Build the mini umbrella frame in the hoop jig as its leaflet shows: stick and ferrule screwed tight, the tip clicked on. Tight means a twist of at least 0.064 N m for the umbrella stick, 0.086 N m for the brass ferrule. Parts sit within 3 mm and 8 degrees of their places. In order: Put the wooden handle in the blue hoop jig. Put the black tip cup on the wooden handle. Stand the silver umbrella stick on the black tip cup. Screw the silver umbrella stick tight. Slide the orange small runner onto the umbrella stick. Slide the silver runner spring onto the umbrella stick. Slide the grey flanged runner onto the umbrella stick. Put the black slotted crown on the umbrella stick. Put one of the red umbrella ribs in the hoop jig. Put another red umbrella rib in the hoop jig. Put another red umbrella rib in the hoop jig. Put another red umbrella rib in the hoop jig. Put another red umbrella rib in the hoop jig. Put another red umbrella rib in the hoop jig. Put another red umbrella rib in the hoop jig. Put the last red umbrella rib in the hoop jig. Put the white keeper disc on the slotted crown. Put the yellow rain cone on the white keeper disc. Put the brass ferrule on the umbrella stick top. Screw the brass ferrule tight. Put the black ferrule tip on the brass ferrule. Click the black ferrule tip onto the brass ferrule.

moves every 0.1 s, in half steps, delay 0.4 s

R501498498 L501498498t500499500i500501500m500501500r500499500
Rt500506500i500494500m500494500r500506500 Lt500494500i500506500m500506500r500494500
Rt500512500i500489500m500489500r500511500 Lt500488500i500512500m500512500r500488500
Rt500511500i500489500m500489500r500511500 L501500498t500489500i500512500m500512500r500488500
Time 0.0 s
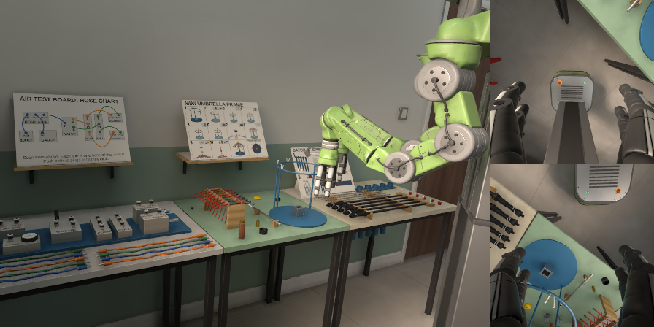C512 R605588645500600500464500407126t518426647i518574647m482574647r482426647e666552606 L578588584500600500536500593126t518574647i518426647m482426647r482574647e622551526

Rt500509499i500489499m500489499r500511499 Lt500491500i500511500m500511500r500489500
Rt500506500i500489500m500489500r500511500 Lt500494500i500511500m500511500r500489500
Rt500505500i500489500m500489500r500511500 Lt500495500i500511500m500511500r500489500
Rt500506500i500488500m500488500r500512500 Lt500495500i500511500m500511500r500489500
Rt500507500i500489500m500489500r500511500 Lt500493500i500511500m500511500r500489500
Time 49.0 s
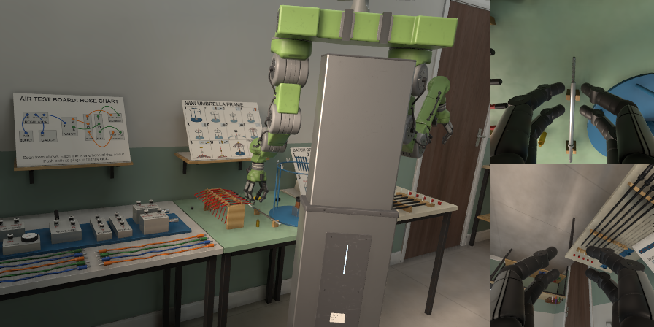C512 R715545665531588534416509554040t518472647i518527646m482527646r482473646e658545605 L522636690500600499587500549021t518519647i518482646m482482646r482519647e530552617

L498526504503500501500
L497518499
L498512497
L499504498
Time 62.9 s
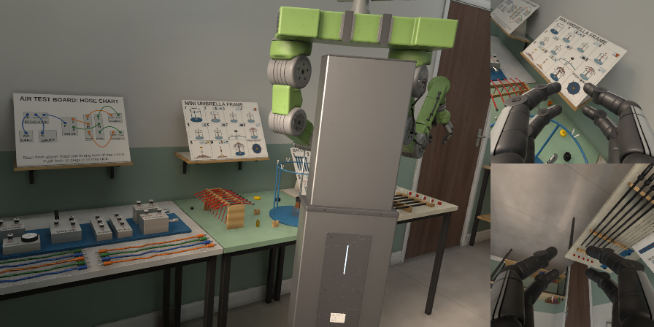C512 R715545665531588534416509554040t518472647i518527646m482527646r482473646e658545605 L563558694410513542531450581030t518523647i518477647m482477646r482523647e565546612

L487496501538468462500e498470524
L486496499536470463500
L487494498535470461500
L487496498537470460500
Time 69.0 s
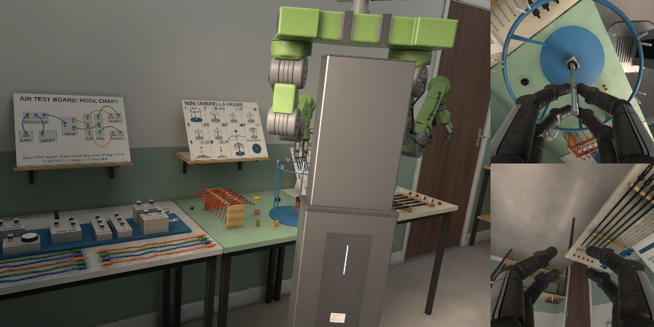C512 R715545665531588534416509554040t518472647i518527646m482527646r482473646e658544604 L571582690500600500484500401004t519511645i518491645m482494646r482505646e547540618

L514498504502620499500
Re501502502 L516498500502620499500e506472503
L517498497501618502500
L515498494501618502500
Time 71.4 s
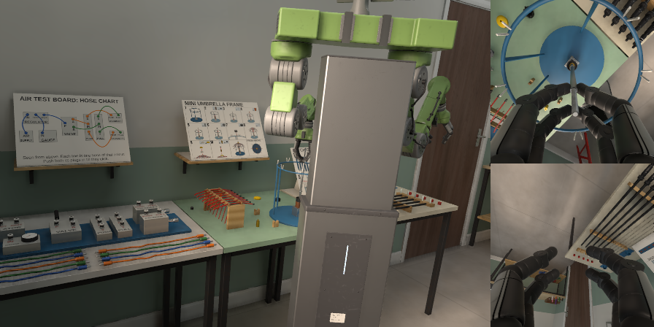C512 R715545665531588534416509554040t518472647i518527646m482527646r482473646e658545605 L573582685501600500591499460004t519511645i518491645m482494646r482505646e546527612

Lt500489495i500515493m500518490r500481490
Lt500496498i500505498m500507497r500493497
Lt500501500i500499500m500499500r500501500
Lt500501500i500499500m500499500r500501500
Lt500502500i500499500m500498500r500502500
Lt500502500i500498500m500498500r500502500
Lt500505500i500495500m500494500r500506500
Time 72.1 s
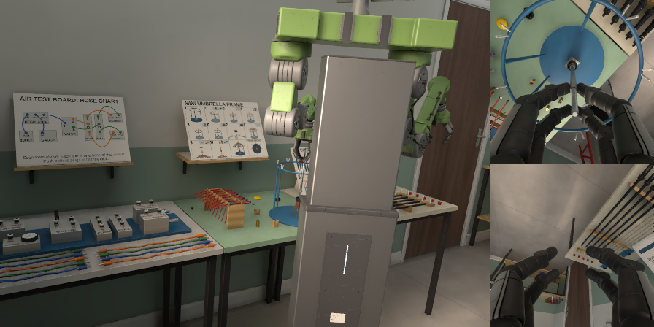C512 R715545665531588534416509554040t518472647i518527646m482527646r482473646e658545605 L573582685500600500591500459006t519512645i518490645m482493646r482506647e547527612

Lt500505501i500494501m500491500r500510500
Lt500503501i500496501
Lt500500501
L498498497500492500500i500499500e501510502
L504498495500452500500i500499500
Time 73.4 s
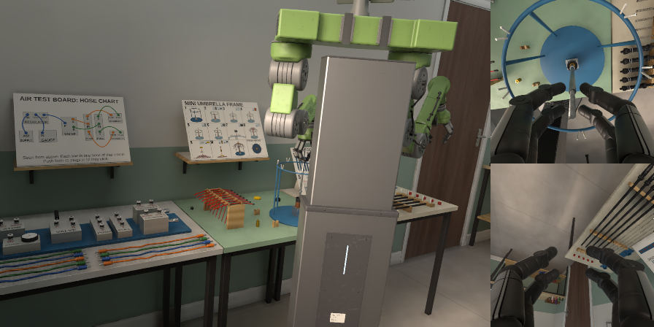C512 R715545665531588534416509554040t518472647i518527646m482527646r482473646e658545605 L577582685500600500590500543019t519518647i518483646m482483647r482517647e548532614

L500498516500382500500
L496498516500382500500e504508519
L492498514500384500500
L489498513500384500500
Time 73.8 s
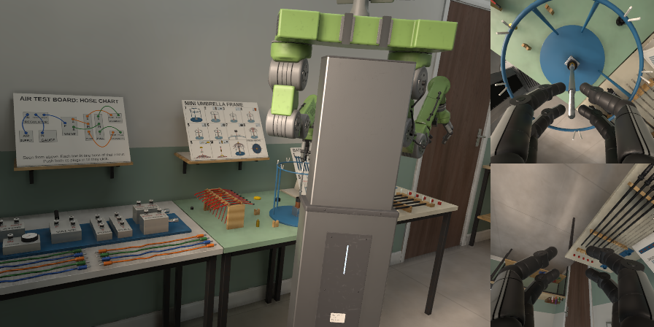C512 R715545665531588534416509554040t518472647i518527646m482527646r482473646e658545605 L579582688500600500528500596019t519518647i518483646m482483647r482517647e550536618

L485498511500384500500
L483500507500384500500
L481500504500382500500
L480498502500382500500e492506502
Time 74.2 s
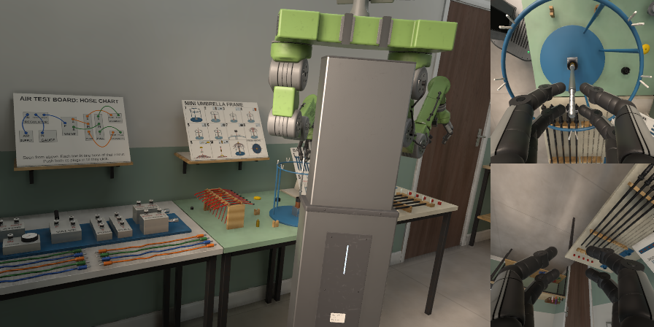C512 R715545665531588534416509554040t518472647i518527646m482527646r482473646e658545605 L579582691500600500446500584019t519518647i518483646m482483647r482517647e551539621

L480498498500384500500e491498496
L480500493500384500500e491500493
L482500490500384500500e491504493
L483498487500384500500e493502492
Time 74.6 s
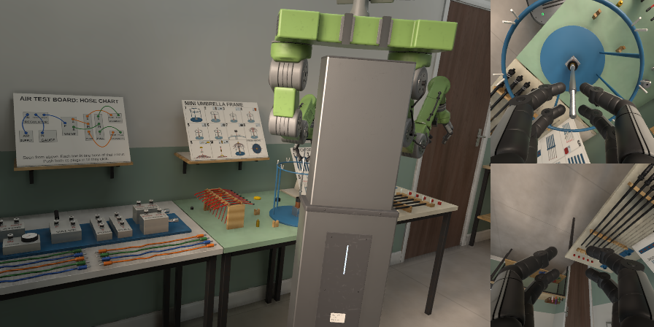C512 R715545665531588534416509554040t518472647i518527646m482527646r482473646e658545605 L576582693500600500401500514019t519518647i518483646m482483647r482517647e551543624

L486498485500384500500e491500489
L490500483499384498500
L494500482499392498500t500497500i500502500m500503500r500497500
L495500487500430500500t500495500i500504500m500505500r500494500
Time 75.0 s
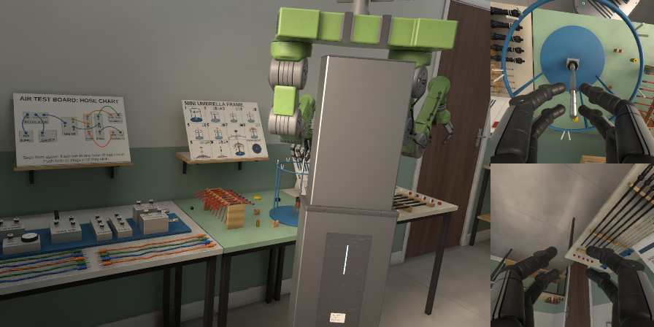C512 R715545665531588534416509554040t518472647i518527646m482527646r482473646e658545605 L573582692500600500418500443019t519518647i518483646m482483647r482517647e549543622

L497498495t500495500
L499498498500496500500t500495500i500504500m500505500r500494500
Lt500495500i500504500m500505500r500494500
Lt500495500i500504500m500505500r500494500
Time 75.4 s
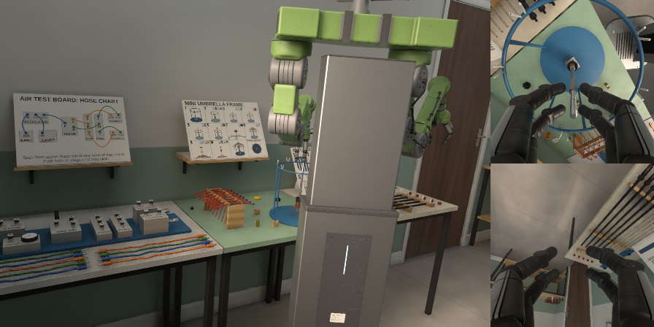C512 R715545665531588534416509554040t518472647i518527646m482527646r482473646e658545605 L571582689501600500493500400017t519516647i518484646m482484647r482516647e548545620

Lt500500499i500499500m500505500r500494500
Lm500505500
Lt500495498i500506498m500504498r500495498
Lt500487495i500516493m500513493r500486492
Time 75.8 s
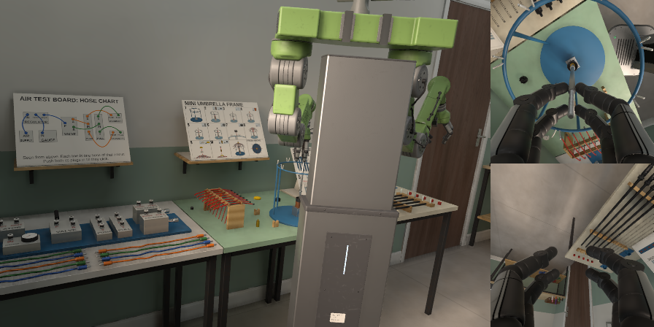C512 R715545665531588534416509554040t518472647i518527646m482527646r482473646e658545605 L571582689500600500498500400007t519511647i518487647m482490647r482509647e548546620

Lt500482493i500524489m500521488r500478487
Lt500482491i500526487m500523487r500477486
hold
Lt500484492
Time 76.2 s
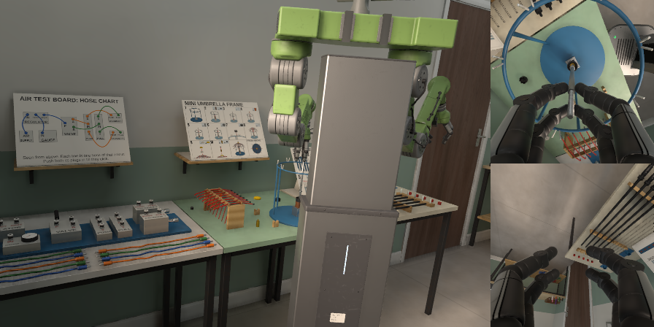C512 R715545665531588534416509554040t518472647i518527646m482527646r482473646e658545605 L571582689500600500498500400006t519510646i518487647m482493647r482506647e548546620

L497498499500508500500
L499498505500550500500
L502498511500594500500
L505498513502618499500
L510498513502622499500
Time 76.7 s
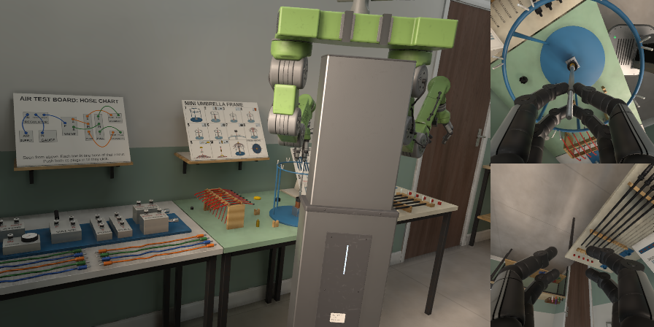C512 R715545665531588534416509554040t518472647i518527646m482527646r482473646e658545605 L571582689500600500497500400004t519508646i518488646m482494646r482504646e548546620

L512498512502622499500
L514498508500624500500
L515498503502624499500
L517498497502622499500
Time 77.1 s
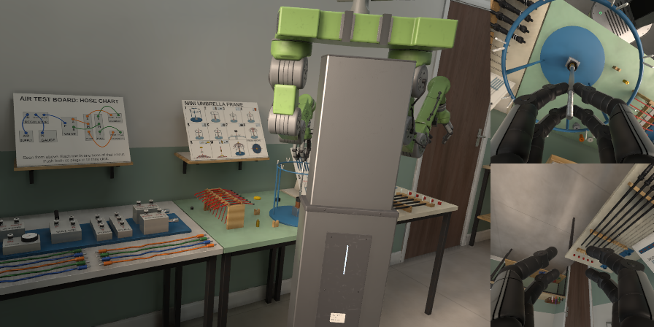C512 R715545665531588534416509554040t518472647i518527646m482527646r482473646e658545605 L572583692500600500435500424004t519508646i518488646m482494646r482504646e548543621

L517498493503622501500
L515498489503622501500
L512498486500622500500
L509498483500622500500
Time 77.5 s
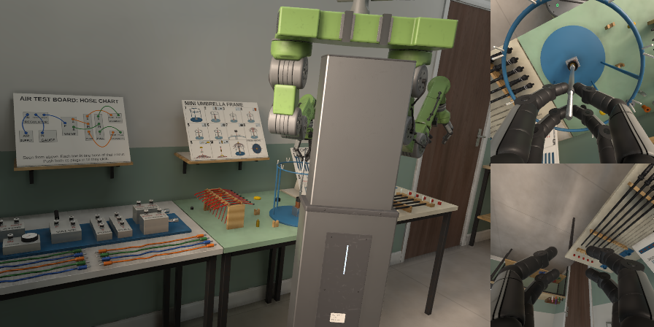C512 R715545665531588534416509554040t518472647i518527646m482527646r482473646e658545605 L575583693501600500400501503004t519508646i518488646m482494646r482504646e550538623

L506498483500622500500
L504498479500624500500
L500498479500624500500
L495500480502622499500
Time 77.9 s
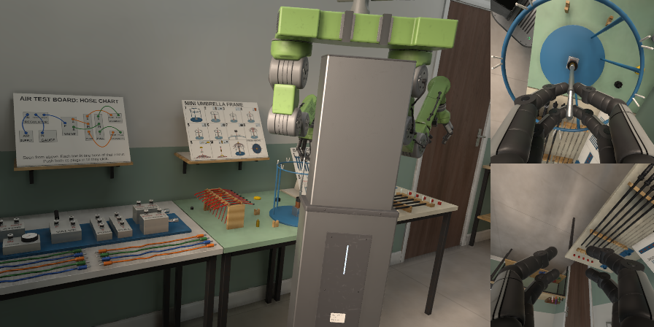C512 R715545665531588534416509554040t518472647i518527646m482527646r482473646e658545605 L579583691500600500439500580004t519508646i518488646m482494646r482504646e551535621

L491500480502622499500
L487498482500622500500e491494484
L482498485501622502500e491504489
L481498491500622500500e492510491
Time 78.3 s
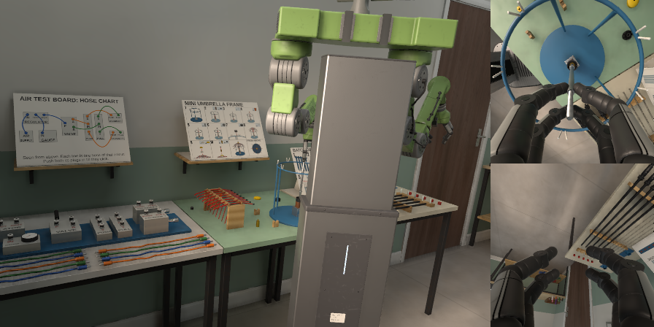C512 R715545665531588534416509554040t518472647i518527646m482527646r482473646e658545605 L580583688500600500525500597004t519508646i518488646m482494646r482504646e550532618

L480500493500624500500e493510495
L480498498500624500500e494504497
L479498500500624500500e494500501
L481498504500614500500
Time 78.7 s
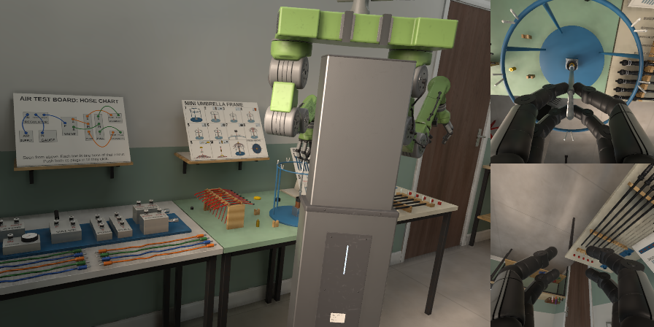C512 R715545665531588534416509554040t518472647i518527646m482527646r482473646e658545605 L577583685500600500591500542004t519508646i518488646m482494646r482504646e548531614

L488498503500572500500
L494498501502528499500
hold
hold
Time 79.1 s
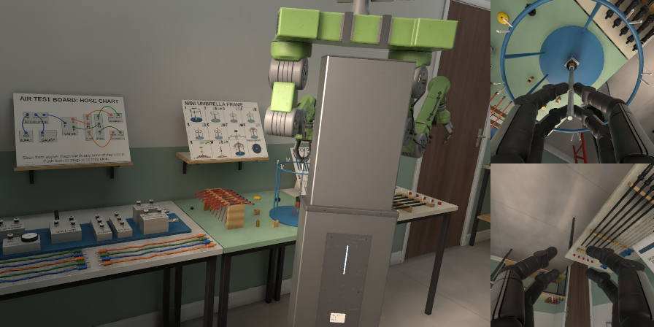C512 R715545665531588534416509554040t518472647i518527646m482527646r482473646e658545605 L573583685501600500589499455004t519508646i518488646m482494646r482504646e547532613

Lt500487494i500519491m500517491r500483491
Lt500496498i500507497m500506497r500494497
Lt500501500i500499500m500499500r500501500
Lt500501500i500499500m500499500r500501500
Lt500502500i500499500m500498500r500501500
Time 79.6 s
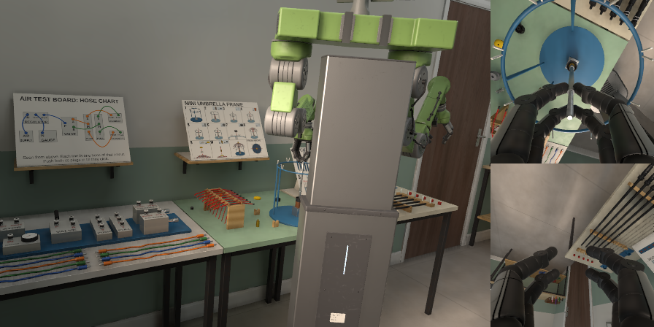C512 R715545665531588534416509554040t518472647i518527646m482527646r482473646e658545605 L572583685501600500578500437005t519509647i518487646m482493646r482505646e546531613

Lt500502500i500498500m500498500r500502500
Lt500505500i500495500m500494500r500507500
Lt500506500i500493500m500492500r500510500
Li500496500r500509500
Lt500503500i500499500
L500500496500492500500i500502500
L505500493500454500500
L511498491500412500500r500501500
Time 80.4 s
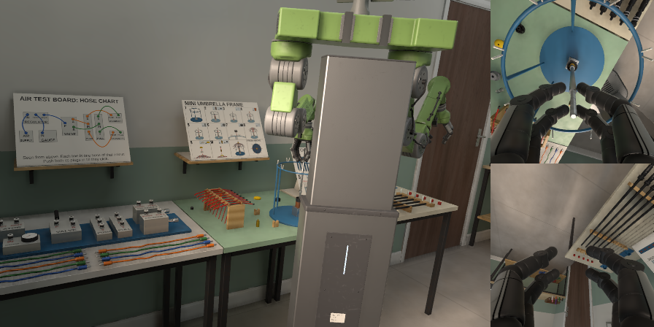C512 R715545665531588534416509554040t518472647i518527646m482527646r482473646e658545605 L572583685501600500578500437014t519513647i518483647m482489646r482510646e546531613

L515498494500390500500
L514498496500386500500
L514500501500386500500
L515500503499386498500
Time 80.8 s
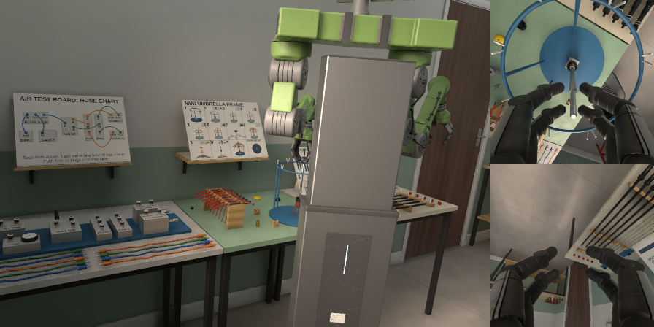C512 R715545665531588534416509554040t518472647i518527646m482527646r482473646e658545605 L573583685501600500585500448020t519517647i518482647m482483646r482517646e546532613

L513498506499386498500
L511498510499386498500
L509498511500386500500
L505500513500386500500
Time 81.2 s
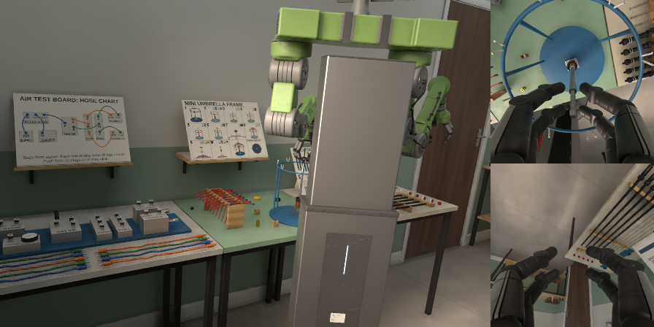C512 R715545665531588534416509554040t518472647i518527646m482527646r482473646e658545605 L576583685500600501596500527019t519517647i518482647m482483646r482517646e548536614

L502500515500386500500
L497498515500386500500
L495498515499386498500
L489498513499384498500
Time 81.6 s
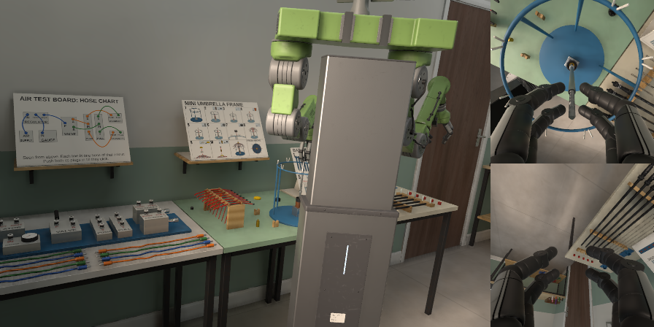C512 R715545665531588534416509554040t518472647i518527646m482527646r482473646e658545605 L579583687500600500545500589019t519517647i518482647m482483646r482517646e550539618

L486498513500384500500e499506514
L484498509500386500500e499498510
L482498506500386500500e494498506
L481498504500386500500e493498504
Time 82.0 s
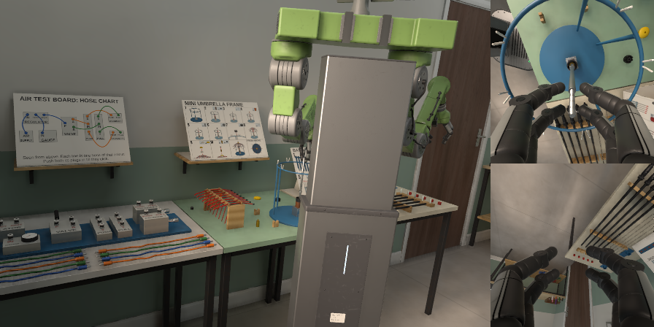C512 R715545665531588534416509554040t518472647i518527646m482527646r482473646e658545605 L579583690500600500464500593019t519517647i518482647m482483646r482517646e551543622

L481500499500386500500e494500501
L481500495500386500500e494500497
L482500492500386500500e493500495
L482498490500386500500
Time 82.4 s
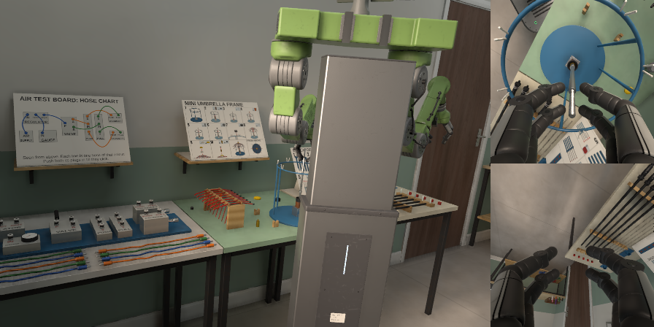C512 R715545665531588534416509554040t518472647i518527646m482527646r482473646e658545605 L577583693500600500407500536019t519517647i518482647m482483646r482517646e551543624

L485498486499386498500
L488500484499386498500
L490500483500386500500
L494500482500394500500t500497500i500503500m500502500r500498500
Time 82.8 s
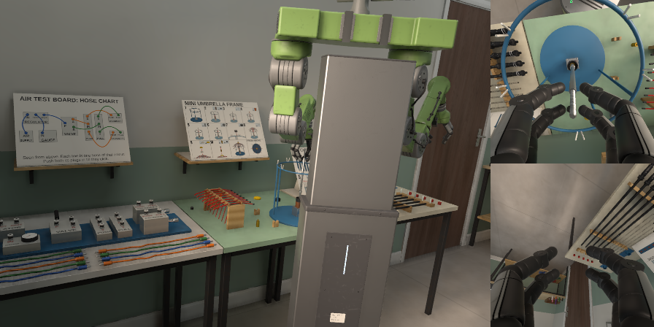C512 R715545665531588534416509554040t518472647i518527646m482527646r482473646e658545605 L573583693500600500411500455019t519517647i518482647m482483646r482517646e549543623

L497498488500432500500t500495500i500505500m500504500r500496500
L499498494500474500500t500495500i500505500r500496500
Lt500495500i500505500m500504500r500496500
Lt500495500i500505500m500504500r500495500
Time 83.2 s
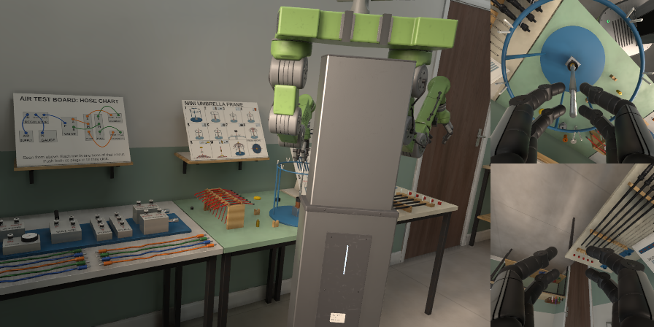C512 R715545665531588534416509554040t518472647i518527646m482527646r482473646e658545605 L571583690500600500474500404019t519517647i518482647m482483646r482517646e548547621

Lt500495500i500505500m500504500
Lt500500499i500501499m500504500r500495500
Lm500504500r500495500
Lm500504500r500495500
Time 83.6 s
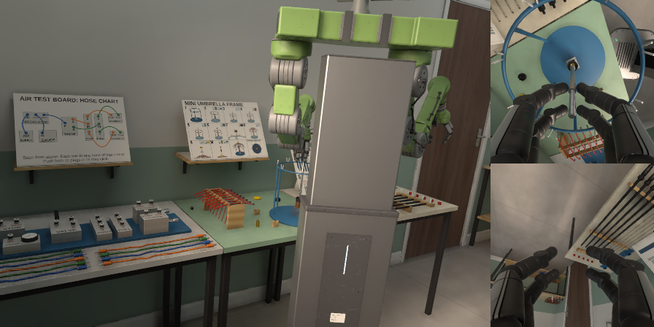C512 R715545665531588534416509554040t518472647i518527646m482527646r482473646e658545605 L571583689500600501504501400009t519512647i518487647m482487646r482514646e548549620

Lm500504500r500496500
Lt500497499i500505498m500503498r500496498
Lt500490496i500514494m500512494r500488493
Lt500484493i500522490m500520489r500479488
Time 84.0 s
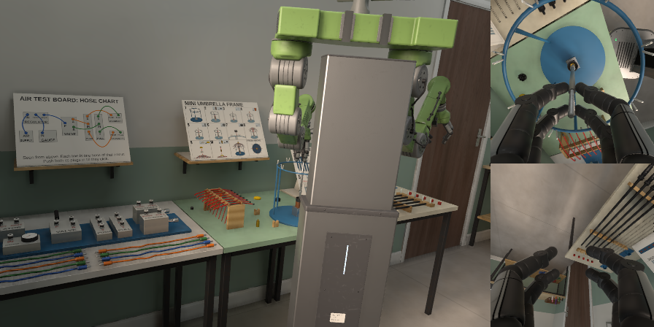C512 R715545665531588534416509554040t518472647i518527646m482527646r482473646e658545605 L571583689500600500504500400008t519512647i518488647m482491646r482508647e548548620

Lt500483492i500524488m500522488r500478487
Lm500522488
hold
L497498499500508500500
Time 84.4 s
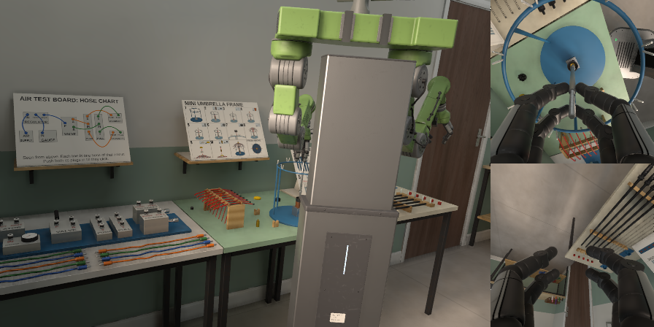C512 R715545665531588534416509554040t518472647i518527646m482527646r482473646e658545605 L571583689500600500504500400006t519511646i518489646m482493646r482505646e548549620

L499498505500550500500
L500498512500594500500
L504498514500618500500
L508498514502622499500
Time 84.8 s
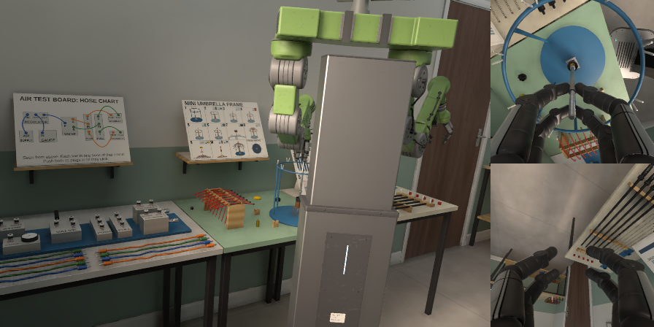C512 R715545665531588534416509554040t518472647i518527646m482527646r482473646e658545605 L571583689500600500504500400004t519510646i518490646m482494645r482505645e548548620

L512498512502622499500
L514498508502624499500
L515498503500622500500
L517498497500622500500
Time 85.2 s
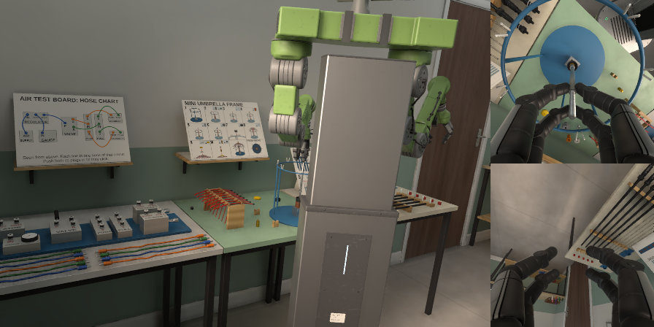C512 R715545665531588534416509554040t518472647i518527646m482527646r482473646e658545605 L571583691500600500449500414004t519510646i518490646m482494645r482505645e548546622

L518498494502622499500
L516498491502622499500
L514498487502624499500
L510498485500622500500
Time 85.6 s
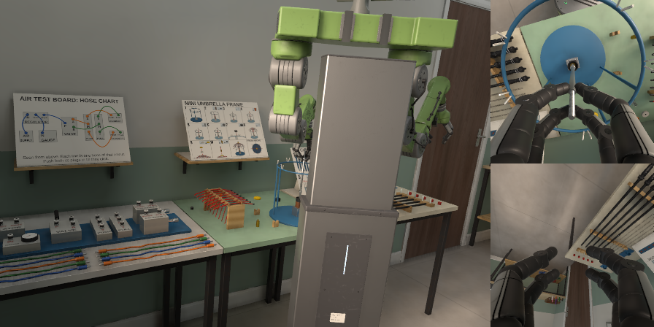C512 R715545665531588534416509554040t518472647i518527646m482527646r482473646e658545605 L575583693500600500401500486004t519510646i518490646m482494645r482505645e550542623

L508498482501622502500
L504498479502622499500
L500498479502622499500
L495498480500622500500
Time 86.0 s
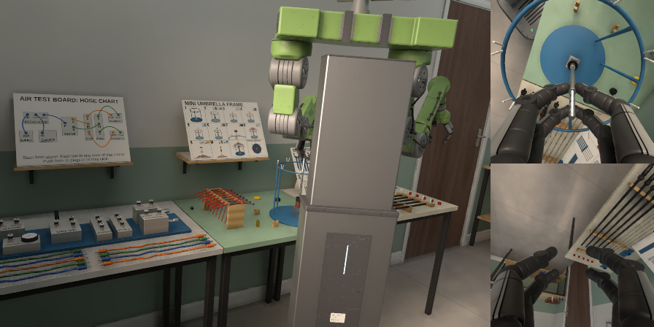C512 R715545665531588534416509554040t518472647i518527646m482527646r482473646e658545605 L578583692501600500420500560004t519510646i518490646m482494645r482505645e551538622

L491498480500624500500
L487498482500622500500
L484500484501622502500
L481500488501624502500
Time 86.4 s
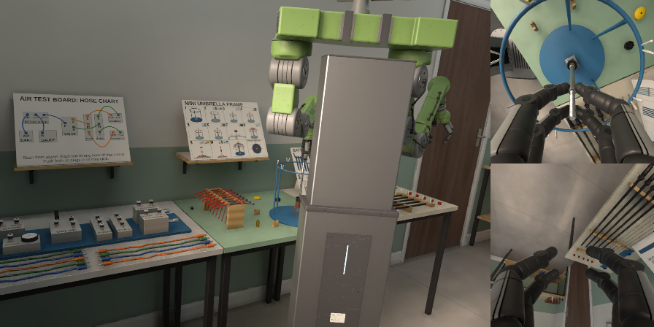C512 R715545665531588534416509554040t518472647i518527646m482527646r482473646e658545605 L580583689501600500508499600004t519510646i518490646m482494645r482505645e550535618

L481498491500624500500e491500493
L479498496500622500500e492508498
L479498500500622500500e493502500
L482498506502614499500e495498503
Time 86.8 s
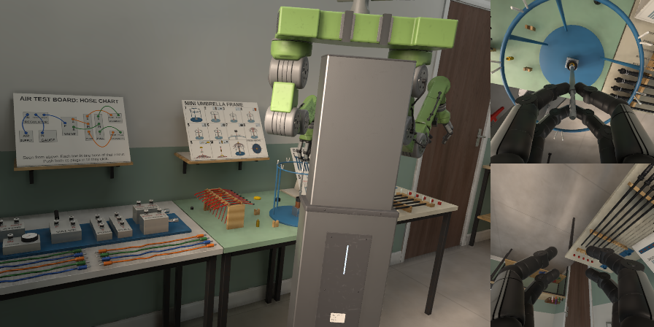C512 R715545665531588534416509554040t518472647i518527646m482527646r482473646e658545605 L578583685500600500583500556004t519510646i518490646m482494645r482505645e549532614

L488498503500574500500e498500504
L495498499500530500500
hold
hold
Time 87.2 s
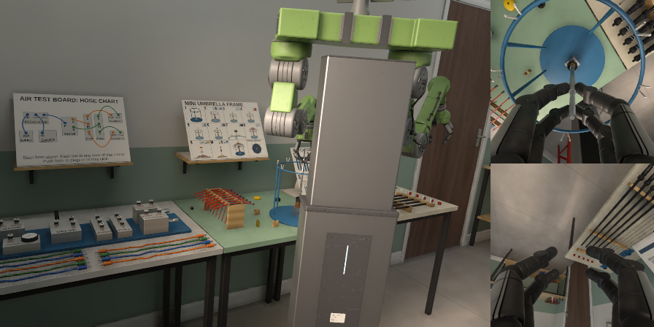C512 R715545665531588534416509554040t518472647i518527646m482527646r482473646e658545605 L574583684500600500596500471004t519510646i518490646m482494645r482505645e547532613

Lt499488494i500517492m500516491r500483491
Lt500496499i500506498m500506498r500494498
L497498499t500501500i500499500m500499500r500501500
Lt500501500i500499500m500499500r500501500
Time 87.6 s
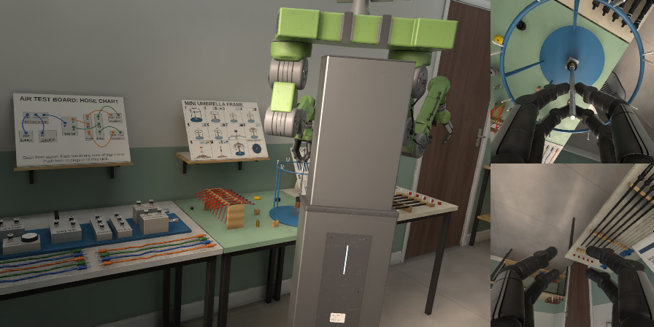C512 R715545665531588534416509554040t518472647i518527646m482527646r482473646e658545605 L573583685500600500581500441004t519510646i518490646m482494645r482505645e546532613

Lt500502499i500499499m500498499r500502499
Lt500502499i500498499r500502499
Lt500506500i500494500m500493500r500507500
Lm500492501r500509501
Lt500503500i500497500m500492501r500508501
Lt500501500i500499500r500505501
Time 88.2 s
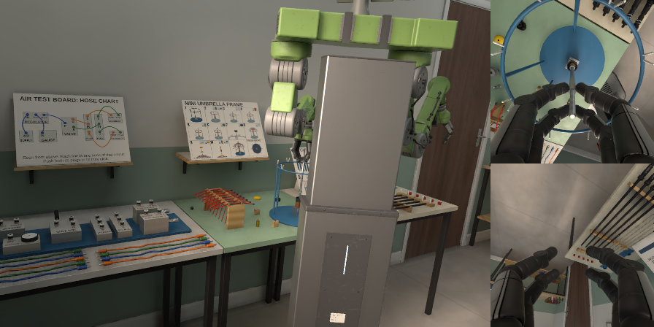C512 R715545665531588534416509554040t518472647i518527646m482527646r482473646e658545605 L573583685500600500581500441009t519512646i518487646m482492646r482507646e546532613

L498500497500492500500
L503500494500454500500
L511500491500412500500r500501500
L515498494500390500500
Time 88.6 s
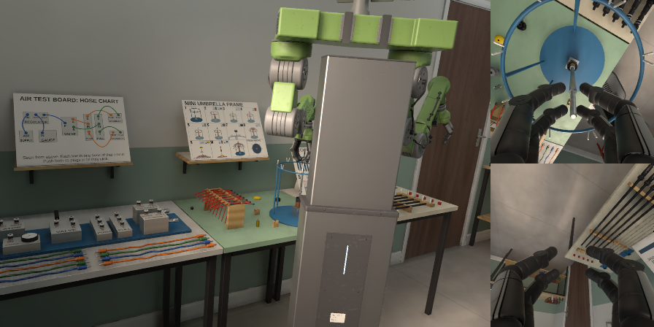C512 R715545665531588534416509554040t518472647i518527646m482527646r482473646e658545605 L573583685500600500581500441019t519517646i518482646m482485646r482515646e546532613

L517498497500388500500
L516498500499386498500
L514500504499386498500
L511500507500388500500
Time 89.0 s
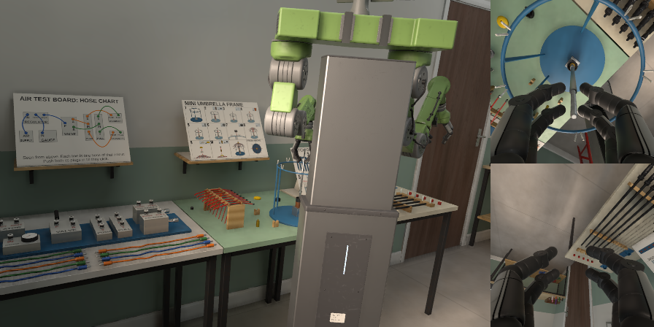C512 R715545665531588534416509554040t518472647i518527646m482527646r482473646e658545605 L574583685500600500595500470019t519518646i518483646m482483646r482517647e547533613

L511498510500388500500
L510498513500386500500
L504498514500386500500
L499498514500386500500
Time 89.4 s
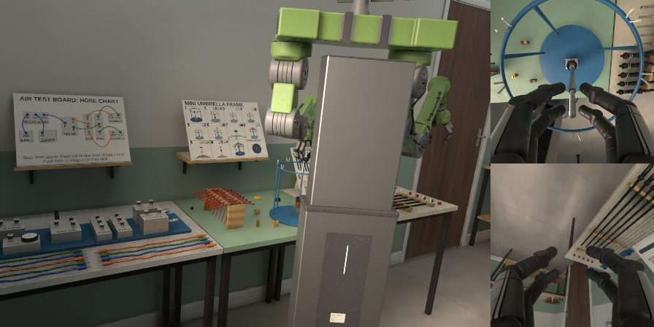C512 R715545665531588534416509554040t518472647i518527646m482527646r482473646e658545605 L577583685501600500591499541019t519518646i518483646m482483646r482517646e549538615

L497498515500386500500
L495500515500388500500
L489500513500388500500e499506514
L485498511502386499500e497502511
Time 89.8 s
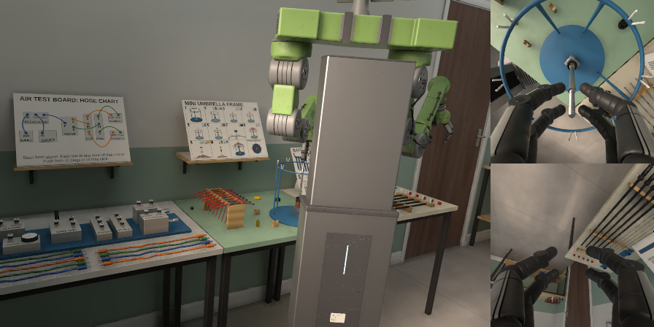C512 R715545665531588534416509554040t518472647i518527646m482527646r482473646e658545605 L580583688500600500522500598019t519518646i518483646m482483646r482517646e551541619

L484498509502386499500e495498507
L482498506499386498500e494498506
L481498504499388498500e493498504
L481500499500388500500e494502501
